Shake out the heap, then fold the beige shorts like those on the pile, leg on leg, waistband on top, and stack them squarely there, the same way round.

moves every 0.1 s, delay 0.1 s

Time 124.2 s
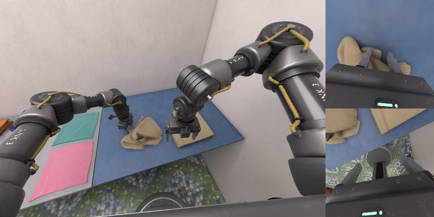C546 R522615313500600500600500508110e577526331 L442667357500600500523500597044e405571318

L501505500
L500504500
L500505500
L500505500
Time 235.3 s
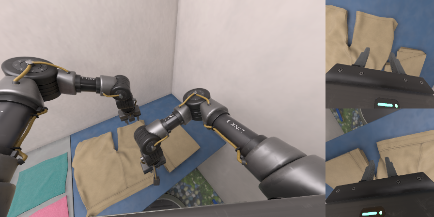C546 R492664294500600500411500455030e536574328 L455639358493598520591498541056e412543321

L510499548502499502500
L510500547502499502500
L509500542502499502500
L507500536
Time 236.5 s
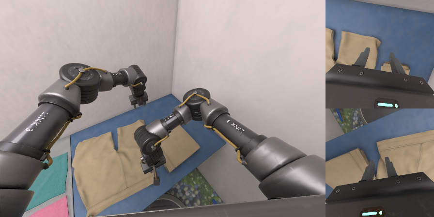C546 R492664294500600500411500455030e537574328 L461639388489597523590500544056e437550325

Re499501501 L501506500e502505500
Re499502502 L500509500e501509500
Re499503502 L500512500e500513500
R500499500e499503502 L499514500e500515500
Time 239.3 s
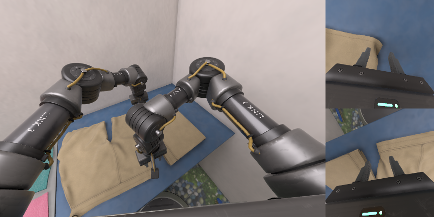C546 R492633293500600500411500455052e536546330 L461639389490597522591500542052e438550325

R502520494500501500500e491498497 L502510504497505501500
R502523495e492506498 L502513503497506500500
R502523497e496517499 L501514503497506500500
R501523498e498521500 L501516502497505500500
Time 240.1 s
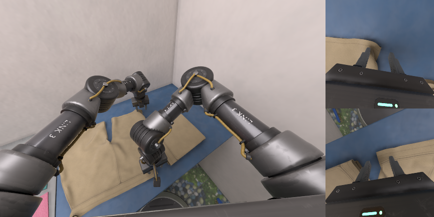C546 R493650291500600500410500456052e532554328 L462650391492598516595503532052e448560324

R500509500 L500509500499500500500
L500505501
hold
R501500500
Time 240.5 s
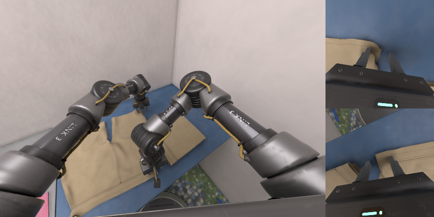C546 R493653290500600500410500456052e532558328 L462653391492598515595503531052e451564323

hold
hold
hold
R500501500 L500501500
R500502500 L500503500
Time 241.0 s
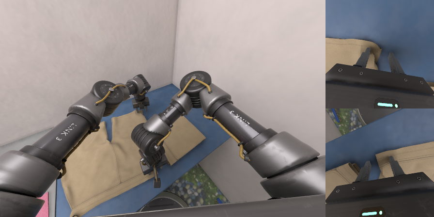C546 R493653291500600500410500456052e532558328 L462653391492598515595503531052e451564323

R500503500 L500504500
R500503500 L500504500
R500503500 L500503501
R500503500 L500503501
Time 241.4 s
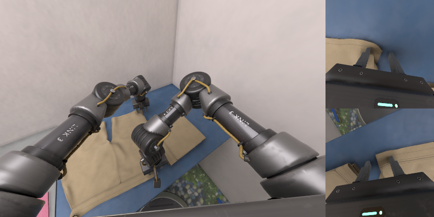C546 R493654291500600500410500456052e532558328 L462654391492598515595503531052e452565323

L500503501
R500502500 L500503501
R500503500
hold
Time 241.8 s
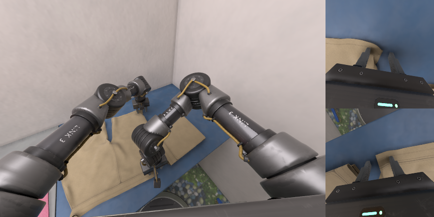C546 R493655291500600500410500456052e532559329 L462655391492598515595503532052e453567323

L500503500
hold
hold
L500503501
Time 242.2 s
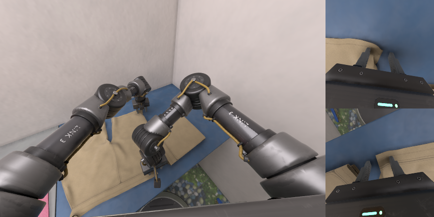C546 R493655291500600500410500456052e532559329 L462655391492598515595503532052e453567323

hold
hold
R500502500501500500460 L500503500500500499460
R500502500500500500460 L500503500500500499460
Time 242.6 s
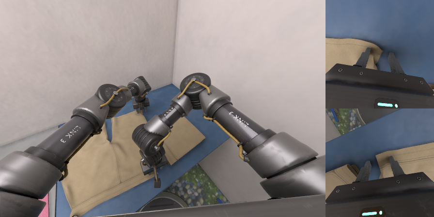C546 R493655291500600500410500456052e532559329 L462655392492598515595503532052e453567323

R500502500500500499460 L500503501500500499460
R500502500500500499500 L501503501501500500467
R501502500500500499462
hold
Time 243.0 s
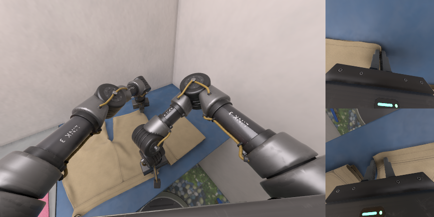C546 R493655291500600500410500456016e532559329 L462655392491598516595503532003e453567323

L501504501
hold
hold
L501504500
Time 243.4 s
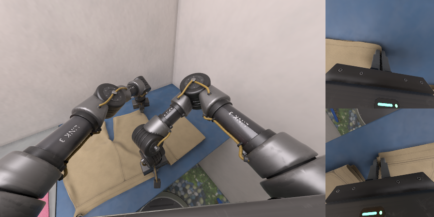C546 R493655291500600500410500456009e532559329 L462655392491598516595503532003e453567323

R501503501
hold
L501503500
R501502501
L501504500
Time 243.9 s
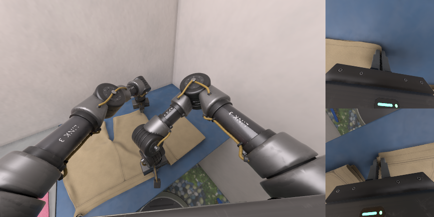C546 R493655291500600500410500456009e532559329 L462655392491598516595503532003e452566323

hold
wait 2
R500501500500500500500 L500500500
R500498500500500501500 L499496499
R498493499 L497490498500500501500
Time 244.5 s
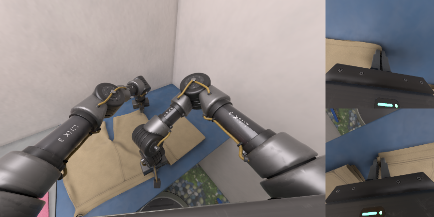C546 R493655291500600500410500456008e532559329 L462655391491598516595503532003e452566323

R496489498499500502500 L494483497500500503500
R494484497499500503500 L491476495500499504500
R493482496499500503500 L488472494500499505500
R492481496498500503500 L487471493500499505500
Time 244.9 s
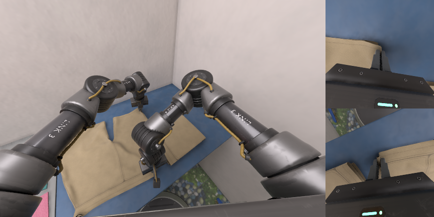C546 R491650290497600499410496456008e533557329 L459648390488598516594506532003e447560324

R491482495498500503500 L486472493501499505500
R490482496498500504500 L486473493502499504500
R489482494498500504500 L485474492503499504500
R489482494498500504500 L483474491504499504500
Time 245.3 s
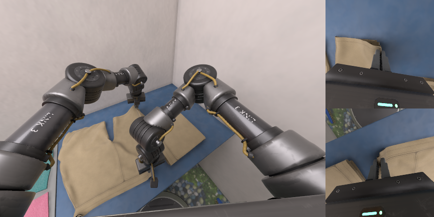C546 R488643288492600496411491456008e533552329 L454637387482597518593511534003e440550325

R488483494498500504500 L483475491504498504500
R487484494498500504500 L481476491504498503500
R487484493498500504500 L481477491504498503500
R487484493498500504500 L479477490505499503500
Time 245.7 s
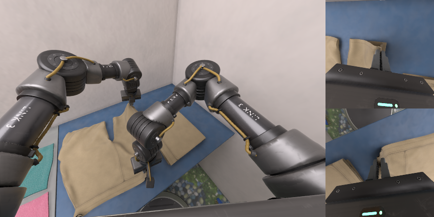C546 R483637286487599494411486456008e534549329 L447628384477594523592514536003e430541324

R486484493498500504500 L479477489505499504500
R485485493497500505500 L478477489504499504500
R485486493498500504500 L479479489504498504500
R486486493498500504500 L479480489505498502500
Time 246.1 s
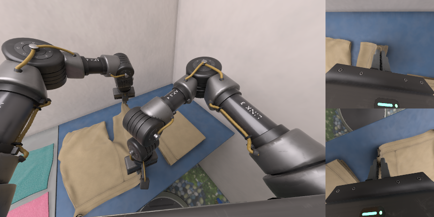C546 R478631283481598491412479457008e533546329 L439619380472592529591516538003e421533321

R485486492 L479481489506499501500
R484487492499500502500 L477481488507499500500
R484488492499500501500 L477482489508499499500e469484485
R485488492499501502500 L478483489508499498500
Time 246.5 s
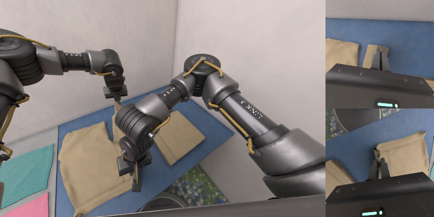C546 R472626280478597489413476457008e531543327 L431612376470588536590513541003e410527317

R485488492 L478483489508499498500
R484489492 L477484488508499498500
R484489492500500501500 L476485488508499498500
R485490492 L478487489507500498500
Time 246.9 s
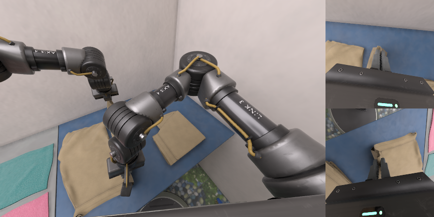C546 R465621277477597489413474458008e526541325 L422605371472585545590506543003e397522310

R487492494499500501500 L482489491506500499500
R491494496 L487492494504500499500
R495497497 L491494496503499500500
R498498498
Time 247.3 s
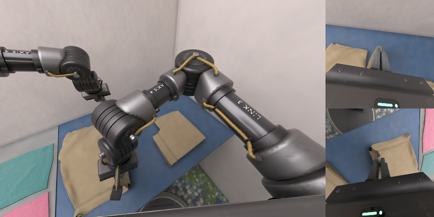C546 R461619275476596488413473458008e522539323 L415601368474582552590501544003e387521303

R499499499
hold
hold
hold
L500500499
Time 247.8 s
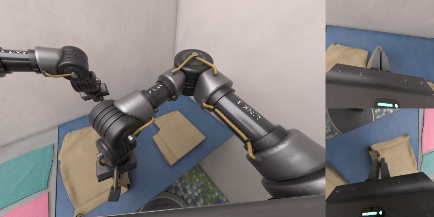C546 R461618275476596488413473458008e522539322 L415601368473581552590501544003e387520303

hold
hold
hold
hold
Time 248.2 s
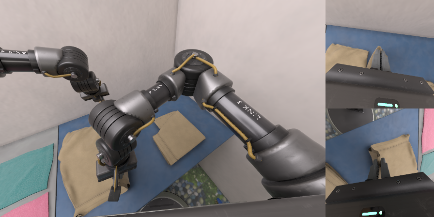C546 R461618275476596488413473458008e522539322 L415601367473581552590501544003e387520303

hold
hold
hold
hold
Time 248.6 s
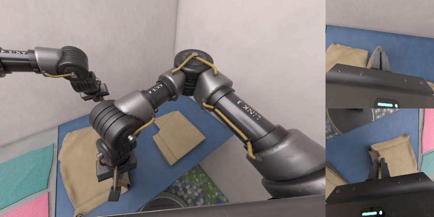C546 R461618275476596488413473458008e522539322 L415601367473581552590501544003e387520303

hold
hold
R501500500 L501499501
L502499501 B500500502
R501500501 L503500502500501500500 B500500504
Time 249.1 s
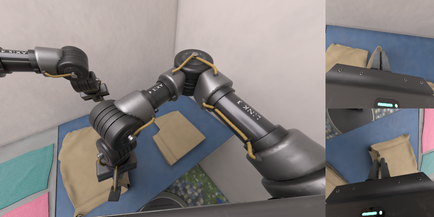C546 R461618275476596488413473458008e522539322 L415601368473581552590501544003e387520303

R501500501 L503500501 B500500507
R501500501500501500500 L503500502 B500500508
R502500501 L505499503500501500500 B500500510
R503499502500502500500 L508499504 B500500511
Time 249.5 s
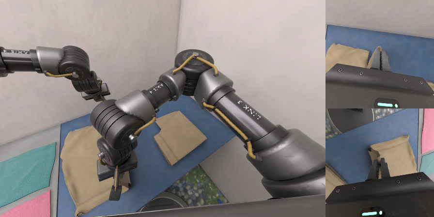C546 R461619275476596488413473458008e523539323 L416601368474581552590501543003e388521303

R505499502500502500500 L510499505500502500500 B500500512
R505499503500502500500e504496501 L512500506501502500500 B500500513
R506500503500502500500 L514500507501503500500 B500500515
R506500504500503500500 L515500508500503500500 B500500517
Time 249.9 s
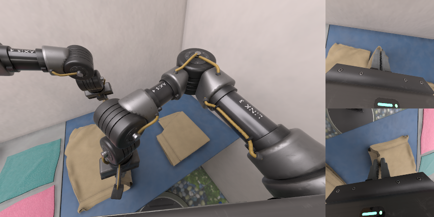C546 R463618277475596489412473461008e524538324 L421601371475581553591501541003e391521305

R506500504500503500500 L516499508500503499500e512497506 B500500518
R507500504500504500500 L518499509500503499500 B500500519
R508500504500504500500 L521499510500504500500 B500500520
R509500504500504500500 L522500510500504500500 B500500521
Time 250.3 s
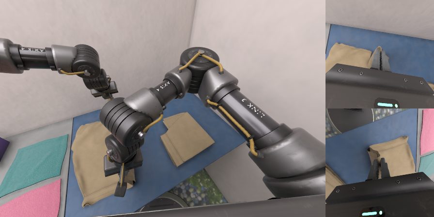C546 R465619278475596490411473465008e527538324 L426601374478581554593501537003e395520308

R509500505500504500500 L524500510501504500500 B500500522
R510500506500504500500 L524500511501504500500 B500500523
R510499506500504500500 L526500511500505500500 B500500524
R510499505500505500500 L527499511500505500500 B500500524
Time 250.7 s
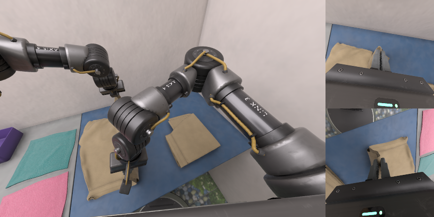C546 R469619280474596491409473469008e531538326 L435601378481581555595501532003e401521312

R511499505500505500500 L528499510500505500500 B500500524
R512500505500505500500 L529499510500505500500 B500500525
R512500506500505500500 L531500510500505500500 B500500526
R512500505500505500500 L531500510501505500500 B500500526
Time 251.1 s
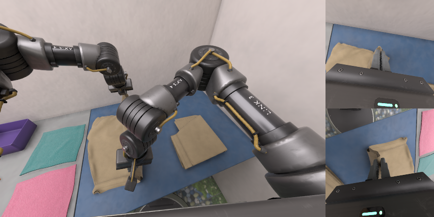C546 R473619282473596493407472475008e534538327 L446601382484581556597501525003e409522315

R513500505500506499500 L531500509501505500500e524499506 B500500526
R513500505500506499500 L531499509500506500500 B500500525
R513499505500506500500 L532499508500506500500 B500500525
R513499504500505500500 L533499508500506500500 B500500525
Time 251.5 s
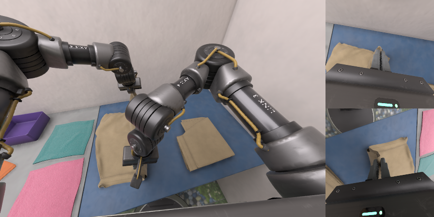C546 R478618285474596495405473483008e538537329 L458601386489581557598501518003e418522318

R513500504500505500500 L532500507501505500500 B500500525
R512500504500505500500 L531500507500505500500 B500500524
R512500503500505500500 L532500506500505499500 B500500524
R513500503500505500500 L532499505500505499500 B500500524
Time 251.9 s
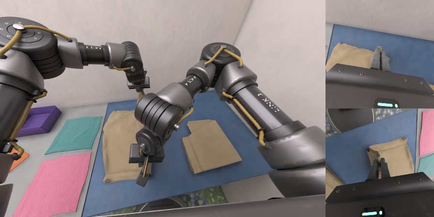C546 R482618286473596497404473489008e543537330 L470601389492581558599501511003e427523320

R513500503500505500500 L531499504501505500500 B500500523
R512500503500505500500 L530499504500505500500 B500500522
R512500503500505500500 L530500503500505500500 B500500520
R512500502500505500500 L529500503500505500500 B500500519
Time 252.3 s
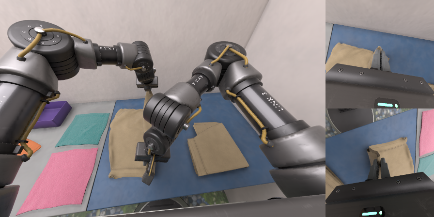C546 R487618287473596498404473496008e546536331 L482601391497581558600501504003e435525321

R511500502500505500500 L527500502501505500500 B500500518
R510499502500504500500 L526499502501504500500 B500500517
R510499502500504499500 L524499501500504500500 B500500516
R509500501500504499500 L522499501500503500500 B500500514
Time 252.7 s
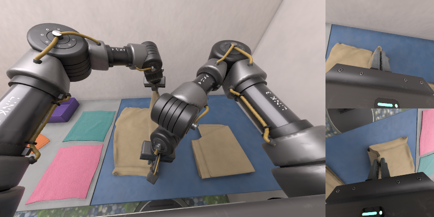C546 R491618288472596500404472502008e549536331 L493601392500581558600501498003e443526321

R509500501500503500500 L521500500500503500500 B500500513
R508500501500503500500 L519500500500503500500 B500500511
R507499501500503500500 L518500500500503500500 B500500510
R506500500500503500500 L516499500500503500500 B500500508
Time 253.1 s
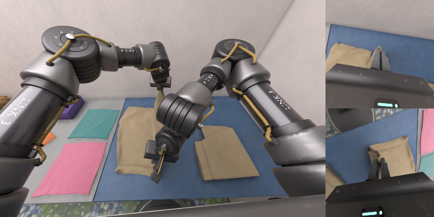C546 R495618289473596501404473506008e551535332 L500601392503581558600501494003e449527320

R505500500500502500500 L513500500 B500500506
R505500500500502500500 L511499500500502499500 B500500505
R504499500 L509500500
R503499500500501500500 L507499500
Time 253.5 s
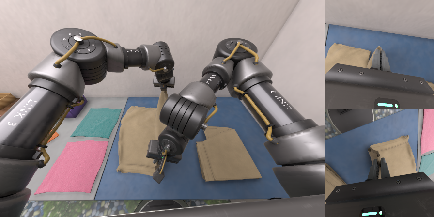C546 R497618289473596502404473509008e552534332 L506601392505581558600500491003e453528320

R502500499500501500500 L506500499501501500500
hold
R501500500 L503500499
L501499500
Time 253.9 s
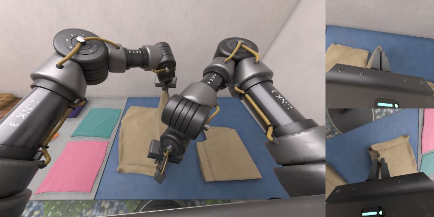C546 R497618289473596503404473510008e552534332 L507601392506581558599501490003e454528320

hold
hold
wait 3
R499500500 L498500500
R497500500499500499500e498493498 L496500500500500499500
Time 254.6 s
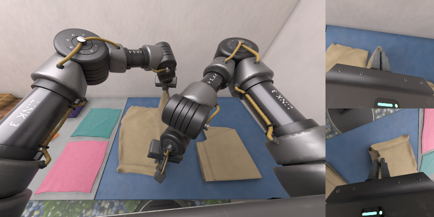C546 R497618289473596502404473510008e553534332 L508601392506581558599501490003e454528320

R494500500e495491497 L491500501499500498500
R491500500498500498500e494489497 L488500501499500497500
R488501500497500498500e494495498 L484502501499500496500
R487501501497500497500 L482503502499501495500
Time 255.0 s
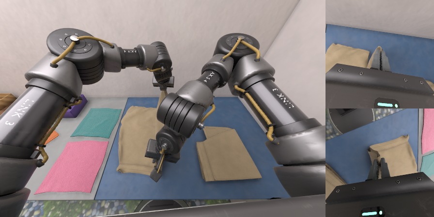C546 R495619289475597501404475510008e551532331 L504601392508581558599498490003e450528320

R487502502497500497500 L480504502498501495500
R486502502497499497500 L480503503498500495500
R486503501497499497500 L480504502498500496500
R486503501497500498500 L480505502499501496500
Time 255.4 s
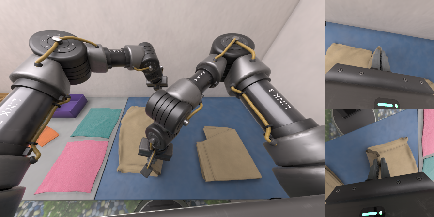C546 R489620290479598496403480511008e547532331 L496603393514582556599491489003e438529322

R486504501497500498500 L480506502499501495500
R486505501497500498500 L479507502498500495500
R486506501497500498500 L479508502498500495500
R486506501497500499500 L479510502497500495500
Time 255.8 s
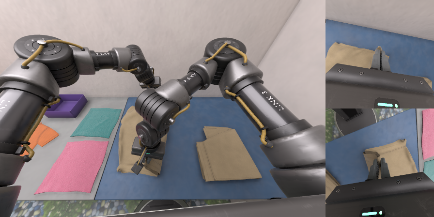C546 R484621290482598492402483511008e544534330 L489605394518582554598485489003e429531322

R486508501497500500500 L479512502497501494500
R486509502 L479514502497501494500
R486511502498500500500 L479516502498500494500
R485512502497499500500 L479519502498500495500
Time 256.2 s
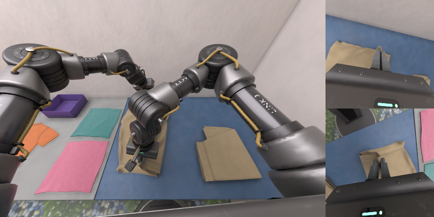C546 R479624291482598489402484512008e541538330 L481610395525583551597478489003e419536321

R485513501e491519500 L478519502497500495500
R486513502497500500500 L478520502497500495500
R486513501 L478519502497500494500
R485513501498500500500 L478520502497500494500
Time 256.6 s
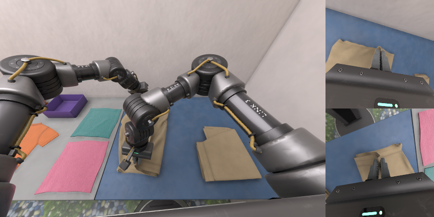C546 R473630292483597485402484512008e537545330 L473618395530582548595471490003e411542320

R484513501498500500500 L478518503498501494500
R485513502498500500500 L478519502498501495500
R486514502498500500500 L477520502497501495500
R486515502 L477521502497500495500
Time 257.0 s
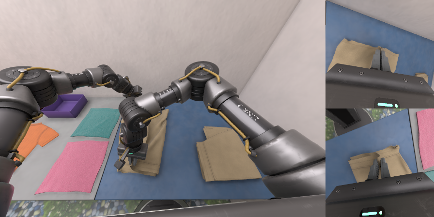C546 R467636293483597482402485512008e532551328 L463626396538581544592463490003e402550318

R485515501499500501500 L478522502497500495500
R484514501499500501500 L478522502497500496500
R485514501498500501500 L478522502497501496500
R486514502 L479521503497501495500
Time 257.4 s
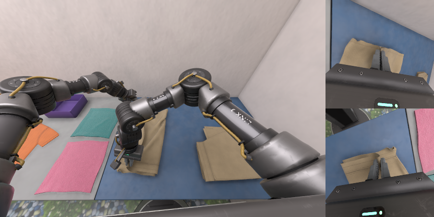C546 R462641293483597481402485512008e529554327 L456634397542581541590458491003e399555316

R487514502499500500500 L480521502497501495500
R486513501 L481520502498500496500
R486513501 L481521501498500496500
R487513501 L483520501498500496500
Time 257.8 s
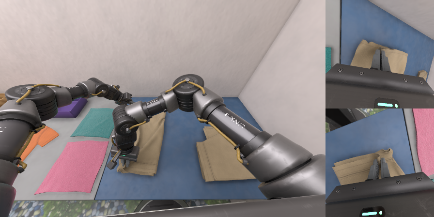C546 R456647294483596479402485512008e523559324 L447643398548579537587451492003e397564315

R489511501 L485518502498501497500
R492509501 L489515502498500497500
R494506500 L492511501
R496504500 L494508500499500499500
